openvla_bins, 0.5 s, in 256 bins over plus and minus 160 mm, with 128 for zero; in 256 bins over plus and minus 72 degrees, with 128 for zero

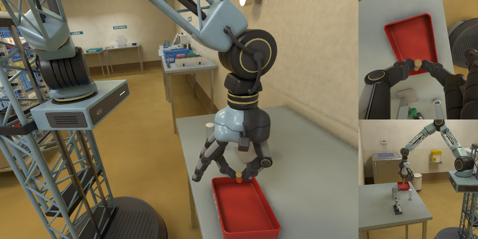R 144 127 482, 9 90 43, -96 -5 29, 10, tips 0 -19 176, 30 98 175, 0 14 178, -30 95 176. Camera 462, -8 -90 -43

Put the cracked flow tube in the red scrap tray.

131 168 137 128 128 128 0 128 128 128 128 128 128 128 128 128 128 128 128
